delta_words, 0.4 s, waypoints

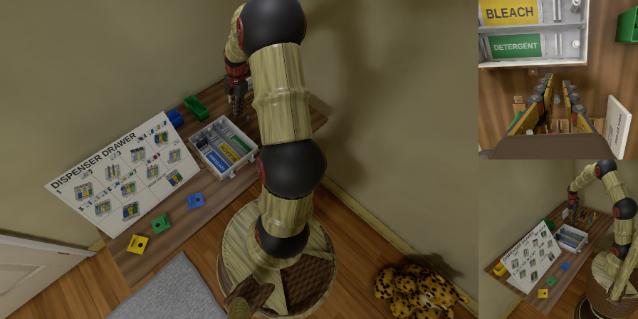R -12 746 669, 0 100 -1, -66 1 75, 15. Base. Camera 857, 0 87 49, 100 0 0

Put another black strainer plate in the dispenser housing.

R right 126 up 4 away 107 tipaway 0 B500500500
